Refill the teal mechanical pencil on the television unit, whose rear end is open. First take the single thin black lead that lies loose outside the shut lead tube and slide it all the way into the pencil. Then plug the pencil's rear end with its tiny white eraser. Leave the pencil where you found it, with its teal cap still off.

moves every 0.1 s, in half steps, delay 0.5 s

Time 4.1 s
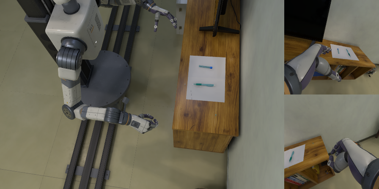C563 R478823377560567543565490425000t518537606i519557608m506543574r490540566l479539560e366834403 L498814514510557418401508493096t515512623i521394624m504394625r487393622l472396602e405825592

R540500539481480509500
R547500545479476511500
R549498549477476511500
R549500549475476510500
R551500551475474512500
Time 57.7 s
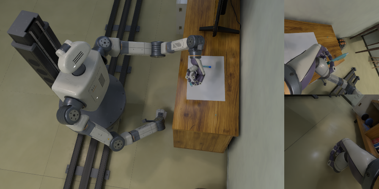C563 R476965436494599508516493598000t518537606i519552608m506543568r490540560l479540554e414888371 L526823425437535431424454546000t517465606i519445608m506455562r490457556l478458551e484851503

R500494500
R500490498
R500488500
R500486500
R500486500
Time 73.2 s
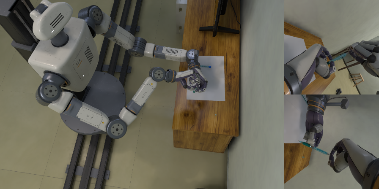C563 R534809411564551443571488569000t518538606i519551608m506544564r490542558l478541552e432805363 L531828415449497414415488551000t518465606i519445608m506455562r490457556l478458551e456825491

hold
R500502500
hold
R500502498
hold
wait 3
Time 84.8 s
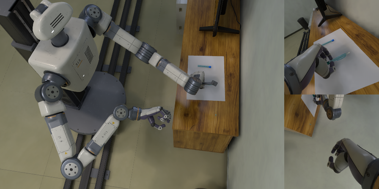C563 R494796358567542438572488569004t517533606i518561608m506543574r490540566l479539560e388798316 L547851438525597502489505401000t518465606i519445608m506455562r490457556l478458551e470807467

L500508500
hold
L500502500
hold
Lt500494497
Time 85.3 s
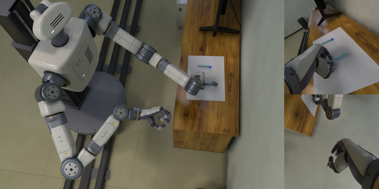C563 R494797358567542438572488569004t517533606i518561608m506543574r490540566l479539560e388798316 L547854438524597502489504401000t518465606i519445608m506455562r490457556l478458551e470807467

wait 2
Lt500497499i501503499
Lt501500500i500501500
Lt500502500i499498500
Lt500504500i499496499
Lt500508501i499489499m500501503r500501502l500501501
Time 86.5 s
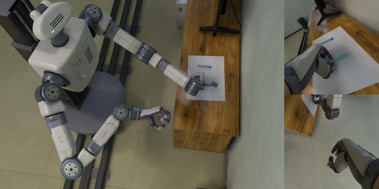C563 R494797358567542438572488569004t517533606i518561608m506543574r490540566l479539560e388798316 L547854438524597502489504401004t518468606i518442607m506455563r490457556l478459551e469807466

Lt499500500
Lm500500501
L500498500r500500501
L500494500
L500482500
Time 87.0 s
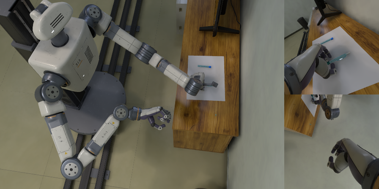C563 R494797358567542438572488569004t517533606i518561608m506543574r490540566l479539560e388798316 L547854438524597502489504401012t518472606i517434608m506456572r490460563l478461557e469807466

L500466500
L492448503500500498500
L477432509499500492500
L463428512497502484500e459552513
L455436517497500480500e427572485
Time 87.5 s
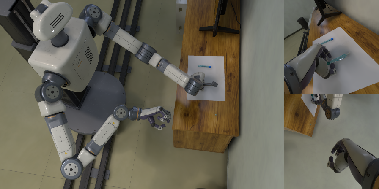C563 R494797358567542438572488569004t517533606i518561608m506543574r490540566l479539560e388798316 L547853438524597502489504401011t517472606i517434608m506456574r490460566l479461559e470807467

L448446525497498478500e415570477
L440446530498498474500e419564489
L434442532498498470500e424556503
L432444532496498470500e431548510
L438448526496498472500e443536514
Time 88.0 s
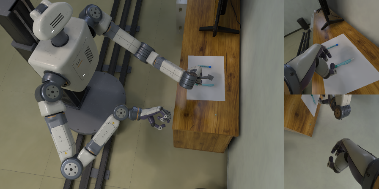C563 R494797358567542438572488569004t517533606i518561608m506543574r490540566l479539560e388798316 L540837440533594499488503401012t517472606i517434608m506456574r490460566l479461559e463815469

L451460521497500478500e459526515
L465470516499500484500e473518512
L481484509501500490500
L492494501
hold
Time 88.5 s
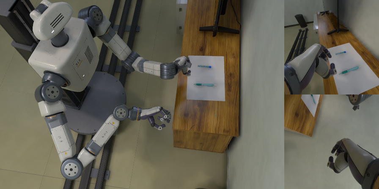C563 R494796358567542438572487569004t517533606i518561608m506543574r490540566l479539560e388798316 L525822448555583496490502401012t517472606i517434608m506456574r490460566l479461559e444829470

L500500500
hold
hold
hold
hold
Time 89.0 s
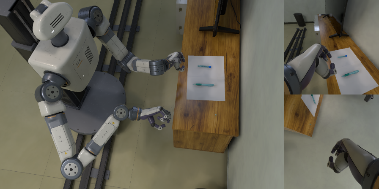C563 R494797358567542438572488569004t517533606i518561608m506543574r490540566l479539560e388798316 L520817450562578495490502401012t517472606i517434608m506456574r490460566l479461559e441831472

hold
hold
hold
hold
hold
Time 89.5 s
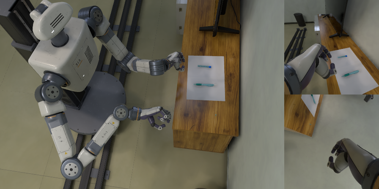C563 R494796358567542438572488569004t517533606i518561608m506543574r490540566l479539560e388798316 L520817450562579495490502401012t517472606i517434608m506456574r490460566l479461559e441831472

hold
hold
hold
hold
hold
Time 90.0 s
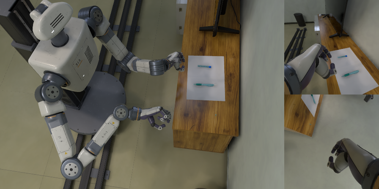C563 R494796358567542438572488569004t517533606i518561608m506543574r490540566l479539560e388798316 L520817450562579495490502401012t517472606i517434608m506456574r490460566l479461559e441831472

done
